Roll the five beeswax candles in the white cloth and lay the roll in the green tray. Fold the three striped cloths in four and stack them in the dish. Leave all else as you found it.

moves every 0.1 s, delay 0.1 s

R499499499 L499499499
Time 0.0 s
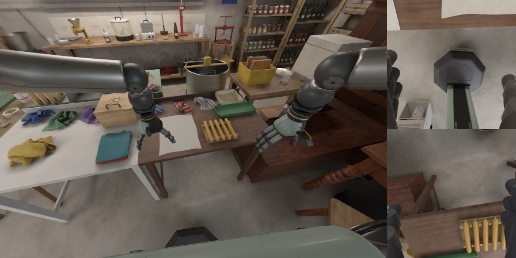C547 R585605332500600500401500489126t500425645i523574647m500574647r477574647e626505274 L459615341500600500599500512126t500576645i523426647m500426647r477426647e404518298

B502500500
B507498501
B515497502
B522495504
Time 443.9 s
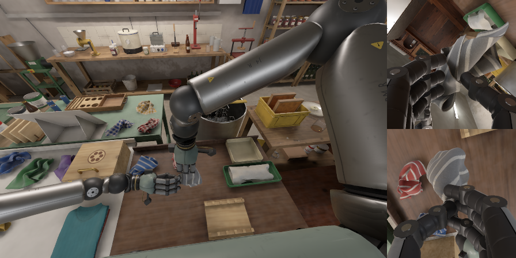C547 R495615311500600500494500400000t500497642i523500644m500511648r477499644e562510318 L483638307598517512480560577016t500519645i523486647m500485647r477485647e365577257

Lt500496500i500506500m500505500r500505500
Lt500495500i500506500m500505500r500505500
Lt500494500i500506500m500505500r500505500
Li500506500m500505500r500505500
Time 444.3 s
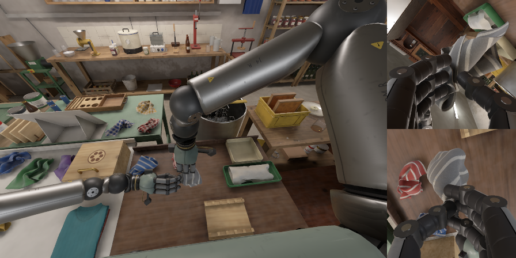C547 R495615311500600500494500400000t500497642i523500644m500511648r477499644e562510318 L483638307598517512480560577006t500515645i523492647m500491647r477491647e365577257

Lt500495500i500506500m500506500r500505500
Lt500494500i500506500m500506500r500506500
Lt500494500m500506500r500506500
Lt500494499m500506499
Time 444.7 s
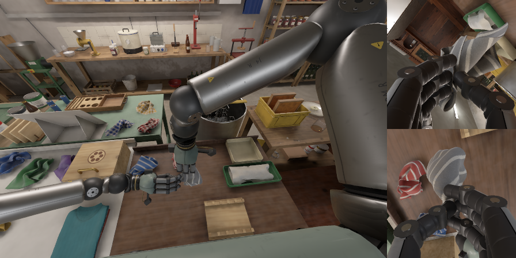C547 R495615311500600500494500400000t500497642i523500644m500511648r477499644e562510318 L483638307598517512480560577000t500511646i523499647m500494648r477496647e365577257

Lt500496498i500502499m500504498r500502499
Lt500491496i500503498m500507497r500504498
Lt500487494i500505497m500509496r500506497
Lt500486494i500505498m500511496r500507497
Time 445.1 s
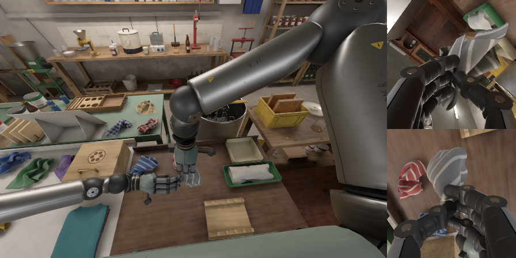C547 R495615311500600500494500400000t500497642i523500644m500511648r477499644e562510318 L483638307598517512480560577000t500510646i523502646m500494648r477498647e365577257

Lt500486494
Li500502499
hold
hold
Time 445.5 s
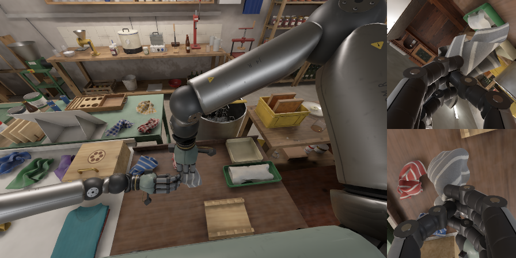C547 R495615311500600500494500400000t500497642i523500644m500511648r477499644e562510318 L483638307598517512480560577000t500507645i523505644m500492649r477502645e365577257

hold
hold
hold
hold
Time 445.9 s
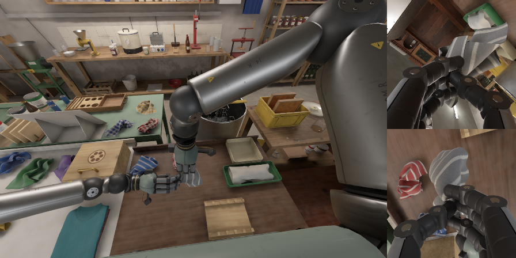C547 R495615311500600500494500400000t500497642i523500644m500511648r477499644e562510318 L483638307598517512480560577000t500507645i523506644m500492649r477502645e365577257

hold
hold
hold
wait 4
L500497499
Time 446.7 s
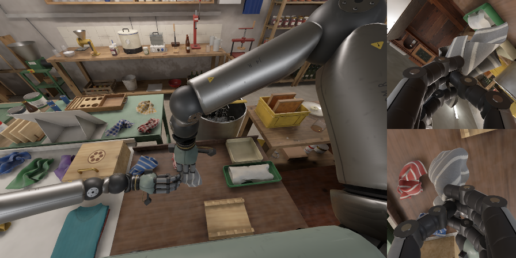C547 R495615311500600500494500400000t500497642i523500644m500511648r477499644e562510318 L483638307598517512480560577000t500507645i523506644m500492649r477502645e365577257

L498496499
L496494499
L495492499
L493490499
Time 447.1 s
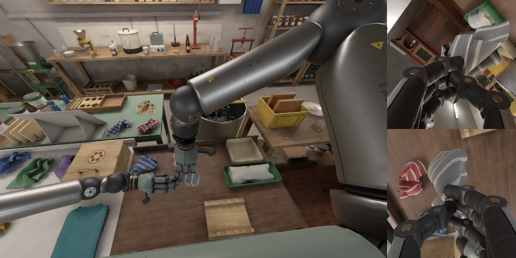C547 R495615311500600500494500400000t500497642i523500644m500511648r477499644e562510318 L481636307598517512480560577000t500507645i523506644m500492649r477502645e364575255

L492489499500500501500
L492489499501501502500
L493488499503502503500
L493488500505502504500
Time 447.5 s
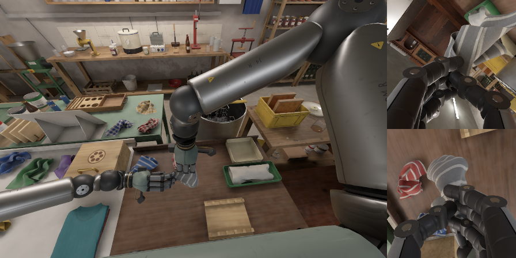C547 R495615311500600500494500400000t500499642i523500644m500509648r477499644e562510318 L477631307597519511480558579000t500507645i523506644m500492649r477503645e362571251

Rt500506497 L494487499507503506500
L495488499509504508500
L498493499506503505500
L500498499
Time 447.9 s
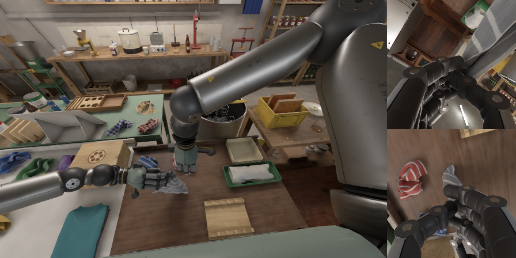C547 R495615311500600500494500400000t500499642i523500644m500510648r477499644e562510318 L474627307596527509478548585000t500506645i523506644m500492649r477503645e360567249

hold
Rt500505498m500489496
Rt500498501i500503502m500493498r500503502
Rt500496501i500504502m500495498r500504502
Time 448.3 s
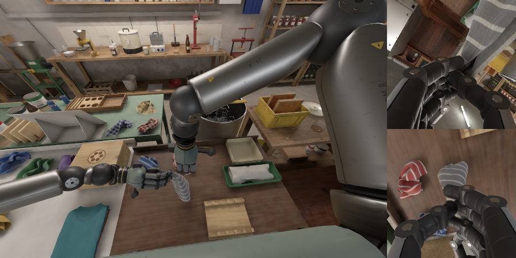C547 R495615311500600500494500400000t500498642i523500644m500510648r477500644e562510318 L474627307596527509479548585000t500506645i523506644m500492649r477503645e360567249

Rt500496501
Rm500495498
hold
Rt500495501i500505501m500500499r500505501
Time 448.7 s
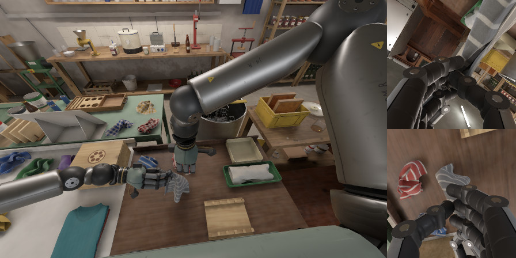C547 R495615311500600500494500400000t500495643i523503646m500509648r477503646e562510318 L474627307596527509479548585000t500506645i523506644m500492649r477503645e360567249

Rt500487501i500513501m500508499r500513501
Rt500481502i500518501m500510499r500518501
Rt500483501i500516500m500514499r500515500
Ri500510500r500511500
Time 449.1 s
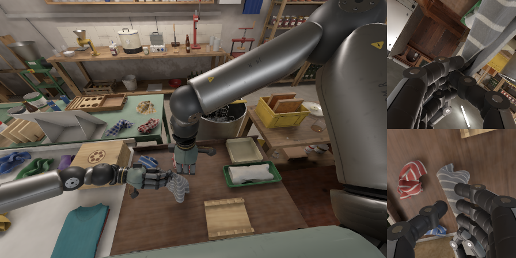C547 R495615311500600500494500400019t500480645i523518647m500517647r477518647e562510318 L474627307596527509479548585000t500506645i523506644m500492649r477503645e360567249

Rm500507500
Rt500498500m500503500
Rr500501500
hold
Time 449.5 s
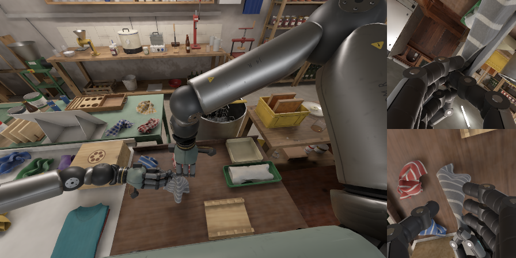C547 R495615311500600500494500400031t500475645i523523646m500523647r477523647e562510318 L474627307596527509479548585000t500506645i523506644m500492649r477503645e360567249

hold
hold
hold
hold
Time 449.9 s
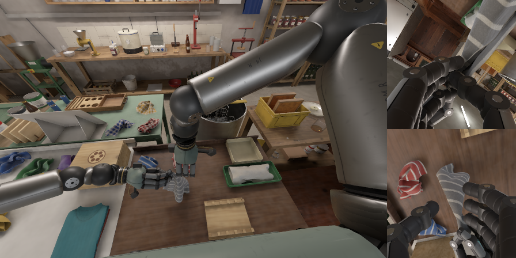C547 R495615311500600500494500400031t500475645i523523646m500523646r477523647e562510318 L474627307596527509479548585000t500506645i523506644m500492649r477503645e360567249

hold
hold
Ri500501500r500501500 L501499499
R502499499t500496500i500505500m500504500r500504500 L500497499501501502500
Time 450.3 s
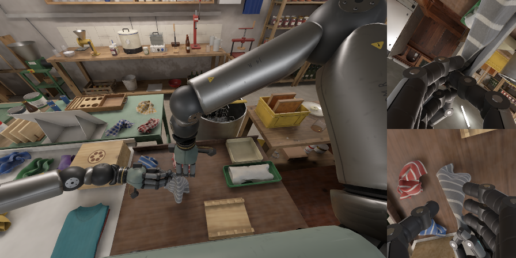C547 R495615311500600500494500400031t500475645i523523646m500523646r477523647e562510318 L474627307596527509479548585000t500506645i523506644m500492649r477503645e360567249

R504499499500499501500t500493500i500508500m500507500r500507500 L500495499503502504500
R505498499500499502500 L499493500504502507500
R506497500500499503500 L499491500505503509500
R507497500500499503500r500502500 L498489501507505511500
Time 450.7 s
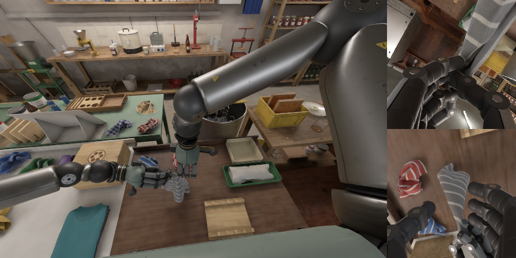C547 R497614311497600500496500400043t500469645i523530647m500530647r477529647e566510318 L473625307593535508477542588000t500506645i523506644m500492649r477503645e360564249

R508497500500498503500 L497488501508505512500
R508497500500498503500 L496488501507505512500
R508497499500498504500 L496487500507505512500
R508497500500499504500 L497487500508505512500
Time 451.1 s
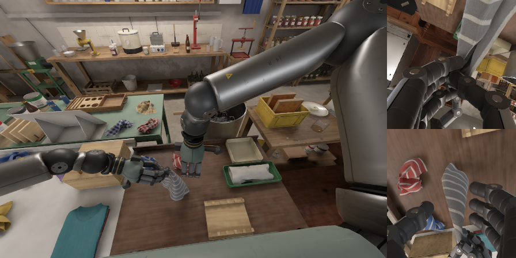C547 R499613311492600500499499400045t500468645i523531647m500530647r477530647e573511317 L471620307586551506478527594000t500506645i523506644m500492650r477503645e359558249

R508498500500499503500 L498488501508506512500
R508498500500498503500 L498488501507506513500
R508499500499498504500 L497487501507505513500
R508499500499499504500 L498487500507505513500
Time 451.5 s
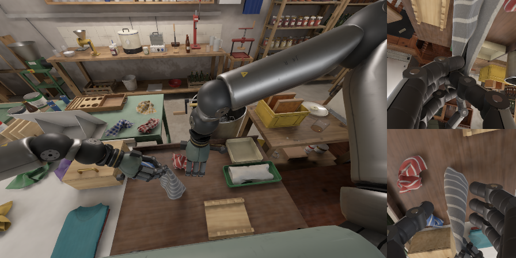C547 R502613312487599499501499400045t500468645i523531647m500530647r477530647e581512317 L469615308575565506482513597000t500506644i523506644m500492650r477503645e360554253

R508500500500499504500t500498500i500502500m500502500r500502500 L498488501506505513500
R510501500500498506500t500495500i500504500m500505500r500505500 L498489501504504514500
R512503501500498508500i500504500 L498490502503503514500
R516507502500498511500 L500491502502503514500e512479526
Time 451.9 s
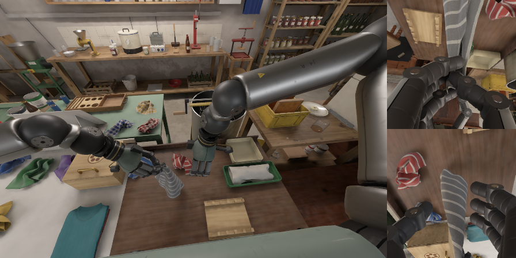C547 R506613313478598498503499400051t500465645i523533646m500533647r477533647e592516315 L467611309561579506486503599000t500506644i523506644m500492650r477503645e363548261

R518511502499497514500 L500491502501502514500
R519514502499497515500t500499500 L500492502500501514500
R518516502500498515500 L500493502500500514500
R516516502500498515500 L499494503499500514500
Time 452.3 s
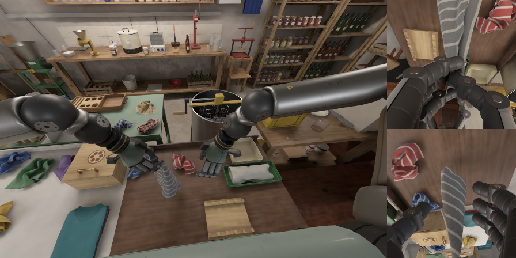C547 R512619314458591496508499400054t500463645i523534646m500535647r477535647e613530307 L466607310543590506487499599000t500506644i523506644m500492650r477503645e369538272

R514515502499498515500 L499494503498500513500
R513515502500498513500e530525475 L499494502499500512500
R510513501500499511500 L499495501499500511500
R506510500500499509500 L499496501499500509500e518482515
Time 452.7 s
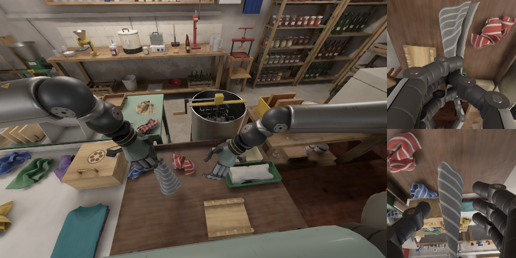C547 R517626316441580493511500401054t500463645i523534646m500535647r477535647e627542296 L465606312526597504487500599000t500505644i523506644m500492650r477503645e378530282

R504508500500499506500 L499497501499500506500e514485509
R501504499500500503500
R499500499 L499500499500500501500
hold
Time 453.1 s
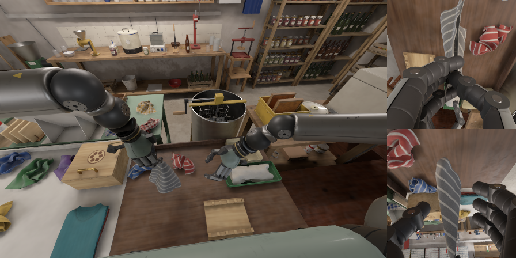C547 R518628316436577493511500401054t500463645i523534646m500535647r477535647e630545293 L465605312520598503487500599000t500505644i523506644m500492650r477504645e382526285

hold
hold
L500499498
hold
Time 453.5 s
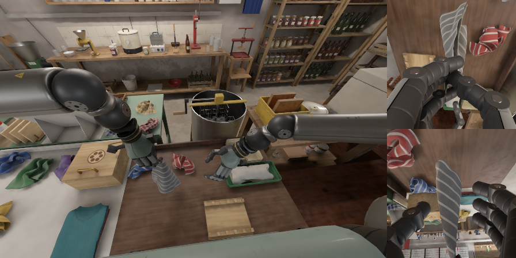C547 R519628316436577493511500401054t500463645i523534646m500535647r477535647e630545293 L465605312520598503487500599000t500505644i523506644m500492650r477504644e382526285

hold
hold
hold
hold
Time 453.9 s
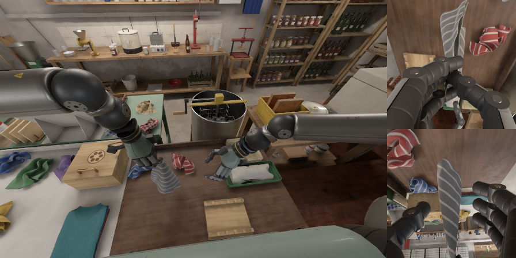C547 R519628316436577493511500401054t500463645i523534646m500535647r477535647e630545293 L465605312520598503487500599000t500505644i523506644m500492650r477504644e382526285

R498499499 L498500499
hold
hold
hold
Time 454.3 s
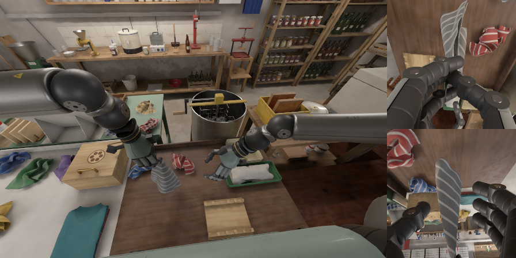C547 R518628316436577493511500401054t500463645i523534646m500535647r477535647e629545294 L465605312520598503487500599000t500505644i523506644m500492650r477504644e382526284

L500499498
hold
hold
hold
hold
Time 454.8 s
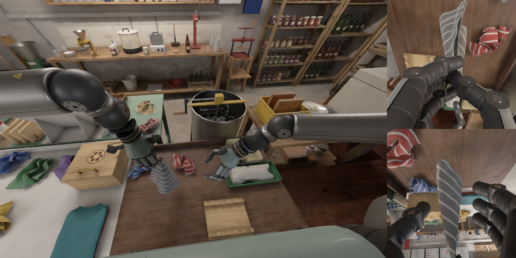C547 R518628316436577493511500401054t500463645i523534646m500535647r477535647e629545294 L465605312520598503487500599000t500505644i523506644m500492650r477504644e382526284

hold
hold
hold
hold
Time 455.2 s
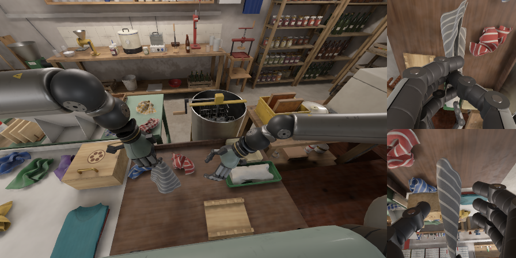C547 R518628316436577493511500401054t500463645i523534646m500535647r477535647e629545294 L465605312520598503487500599000t500505644i523506644m500492650r477504644e382526284

hold
hold
hold
hold
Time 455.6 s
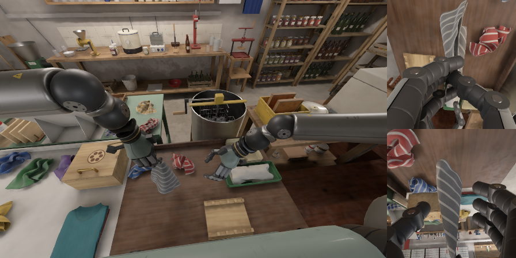C547 R518628316436577493511500401054t500463645i523534646m500535647r477535647e629545294 L465605312520598503487500599000t500505644i523506644m500492650r477504644e382526284

hold
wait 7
R500501499500500501500 L500499499499501500500e503496501
R500503499500500503500 L500499499497502501500e506492503
R501506499499500504500 L500499500495503502500
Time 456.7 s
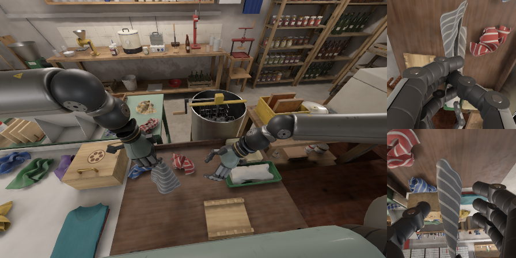C547 R518628316435576493511500401054t500463645i523534646m500535647r477535647e630546293 L465605312520598501488501599000t500505644i523506644m500492650r477504644e383524285

R502508500499500505500 L501500500494503503500e513490508
R501510500499500507500 L501500500493503504500e517484508
R501511500500500508500 L501500500492504504500e520483509
R502511499500500508500 L501500499491505504500
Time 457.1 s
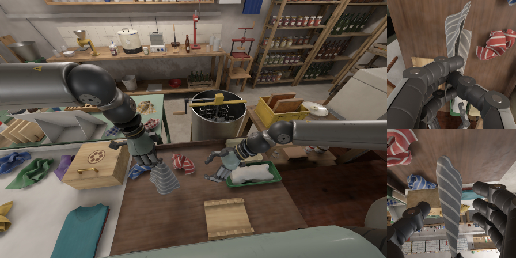C547 R518632317429570491511499401054t500463645i523534646m500535647r477535647e632550291 L465605312515598490493511599000t500505644i523506644m500492650r477504644e390519288

R502511499499500507500 L500499499491505504500e523487511
R501512500499500507500e502515496 L500500500492505505500e525484510
R501512500499500508500e502517496 L500500500492505505500
R501512500499500508500 L501500499492505505500e528487510
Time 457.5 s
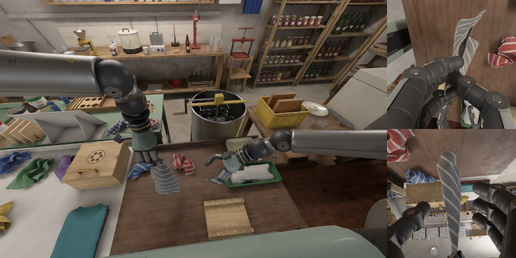C547 R519637317421561490512499401054t500463645i523534646m500535647r477535647e633556288 L465605313507597477500523597000t500505644i523506644m500492650r477504644e400513293

R501512501500500508500 L500500499493506506500e532483508
R501513500500500508500 L500499499494506506500
R501514500500500509500 L501499498494506506500
R500514501499500509500 L500500498494507506500e534489508
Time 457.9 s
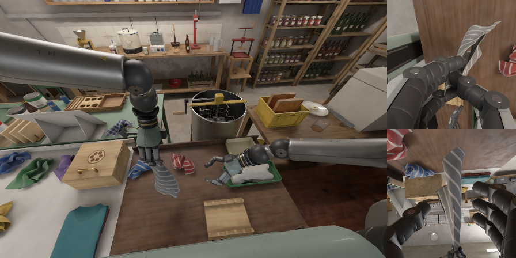C547 R519643318414550489512500401054t500463645i523534646m500535647r477535647e632561288 L465605312496594466505534594000t500505644i523506644m500492650r477504644e412508297

R499514502499500508500 L500500498495507506500e537485504
R499514502499500508500 L500500498496507507500
R499514501499500508500 L500500498497508507500
R499512501500500507500 L500500497497507506500
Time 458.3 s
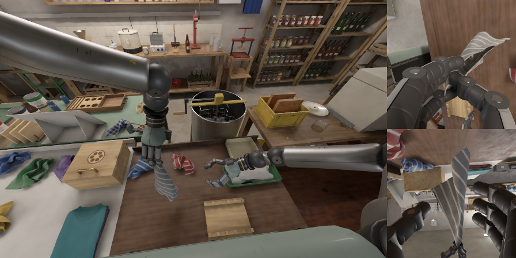C547 R519649319408538488513499401054t500463645i523534646m500535647r477535647e630568291 L466605312483590460511542590000t500505644i523506644m500491650r477504644e427503298

R499510500500500506500 L500499498497506505500
R499508500500501505500 L500499498498504504500e523496501
R499505499500501503500 L499500498499503503500
R500502499500500501500 L499500498499502501500
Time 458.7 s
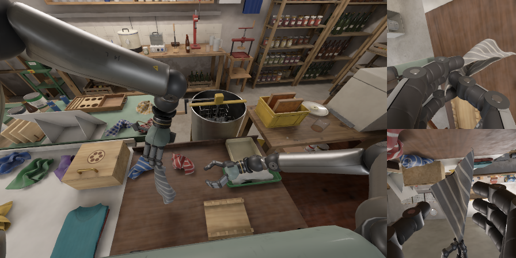C547 R519654320405530488512500401054t500463645i523534646m500535647r477535647e628572291 L466605312473587459515546587000t500505644i523506644m500491650r477504644e435502299

hold
hold
hold
hold
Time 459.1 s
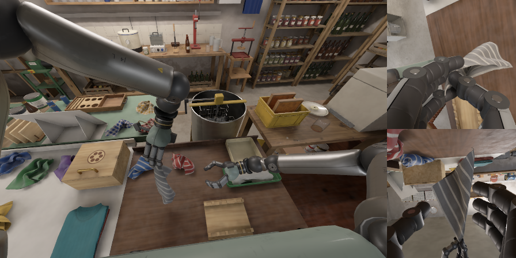C547 R519654320405530488512500401054t500463645i523534646m500535647r477535647e628572292 L466606312472587458516547587000t500505644i523506644m500491650r477504644e436502299

L499499498
hold
hold
hold
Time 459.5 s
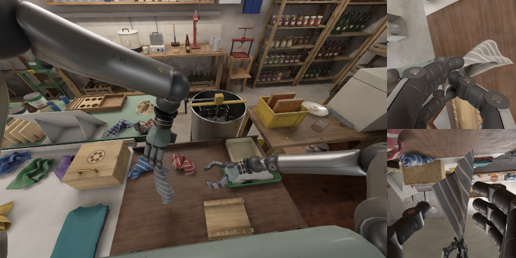C547 R519654320405530488512500401054t500463645i523534646m500535647r477535647e628572292 L466606312472587458516547587000t500505644i523506644m500491650r477504644e436502299

hold
hold
hold
hold
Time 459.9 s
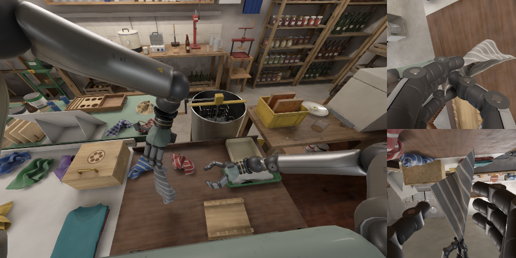C547 R519654320405530488512500401054t500463645i523534646m500535647r477535647e628572292 L466606312473587458516547587000t500505644i523506644m500491650r477504644e436502299

hold
hold
hold
hold
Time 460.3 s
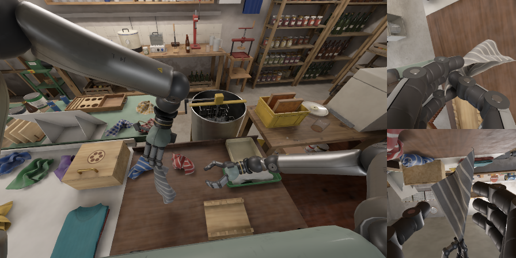C547 R519654320405530488512500401054t500463645i523534646m500535647r477535647e628572292 L466606312473587458516547587000t500505644i523506644m500491650r477504644e436502299

hold
hold
hold
hold
L499500498501501499500
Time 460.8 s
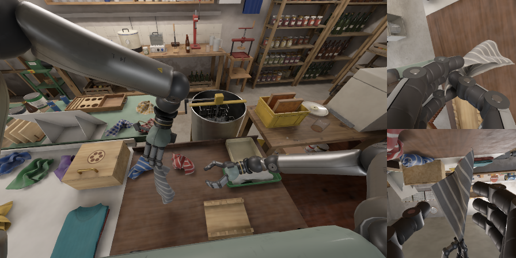C547 R519654320405530488512500401054t500463645i523534646m500535647r477535647e628572292 L466606312473587458516547587000t500505644i523506644m500491650r477504644e436502299

L499500498503502499500
L498499498505503499500e497494495
L499499498506504498500
L499499497507504497500
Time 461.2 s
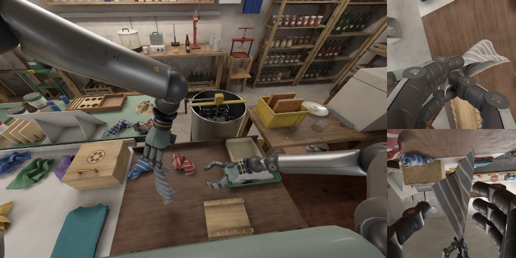C547 R519654320405530488512500401054t500463645i523534646m500535647r477535647e628572292 L466605311472590465521541589000t500505644i523506644m500491650r477504644e434500297

L499499498508505496500
L498499498508506496500
L498499497508506497500
L499499497508505497500
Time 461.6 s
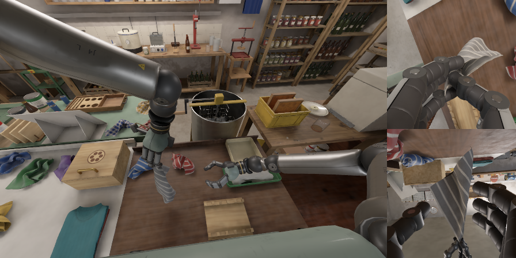C547 R519654320405530488512500401054t500463645i523534646m500535647r477535647e628572292 L466605311475594478530529591000t500505644i523506644m500491650r477504644e428497294

L499499497508505497500
L499499498508506497500
L499499498508506496500
L498499497508506496500
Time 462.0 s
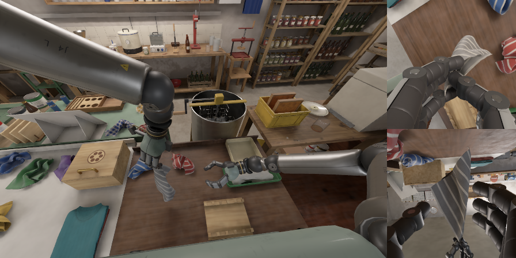C547 R519654320405530488512500401054t500463645i523534646m500535647r477535647e628572292 L466605311478597492539516591000t500505644i523506644m500491650r477504644e422495291

L498500497508506497500
L498499497509505497500
L499499498509505497500
L499499498508506497500m500514494
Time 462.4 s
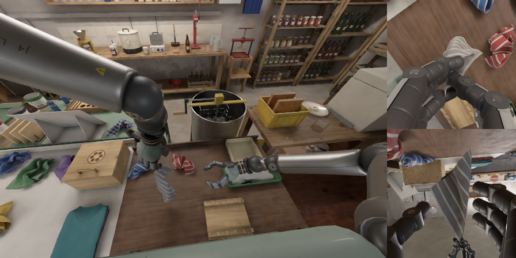C547 R519654320405530488512500401054t500463645i523534646m500535647r477535647e628572292 L465605311482598507547502588000t500505644i523506644m500491650r477504644e418494288

L498500497508506497500
L498500497507505497500
L498499498506504497500
L499499498505503498500e496497495
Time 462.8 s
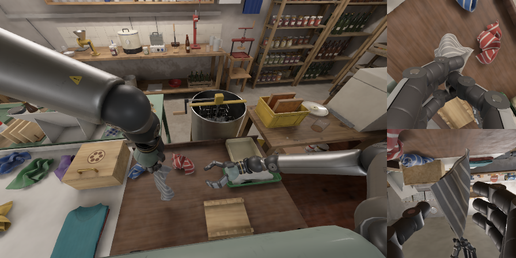C547 R519654320405530488512500401054t500463645i523534646m500535647r477535647e628572292 L465605311487597518554491584000t500505644i523506644m500491650r477504644e414493286

L499500498503502498500
L499500499502501499500
L499499499
L499499499
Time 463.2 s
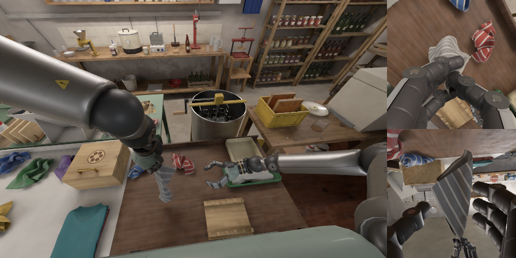C547 R519654320405530488512500401054t500463645i523534646m500535647r477535647e628572292 L465605311489597522555488582000t500504644i523506644m500491650r477504644e414492284

hold
hold
hold
hold
